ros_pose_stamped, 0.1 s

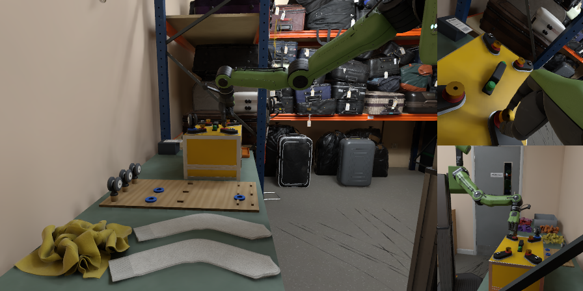R 436 -673 244, 0 0 -100, -44 -90 0, 11, tips 15 27 124, 15 62 125, 6 44 63, -10 42 56. Base. Camera 818 463 391, -29 -93 -20, -95 30 0
pose: {position: {x: 0.4359, y: -0.6732, z: 0.2437}, orientation: {x: -0.974, y: 0.225, z: -0.001, w: 0.001}}
gripper: {position: 0.0109}
thumb: {thumb_x: 0.0152, thumb_y: 0.0273, thumb_z: 0.1242}
index: {index_x: 0.0152, index_y: 0.0624, index_z: 0.1253}
middle: {middle_x: 0.0065, middle_y: 0.0440, middle_z: 0.0630}
ring: {ring_x: -0.0098, ring_y: 0.0423, ring_z: 0.0564}
base: {forward: 0.0000, left: 0.0000, turn_left: 0.000}

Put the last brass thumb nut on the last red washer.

pose: {position: {x: 0.4361, y: -0.6735, z: 0.2407}, orientation: {x: -0.974, y: 0.226, z: 0.000, w: 0.001}}
gripper: {position: 0.0000}
thumb: {thumb_x: 0.0169, thumb_y: 0.0486, thumb_z: 0.1176}
index: {index_x: 0.0186, index_y: 0.0417, index_z: 0.1175}
middle: {middle_x: 0.0064, middle_y: 0.0441, middle_z: 0.0629}
ring: {ring_x: -0.0098, ring_y: 0.0415, ring_z: 0.0569}
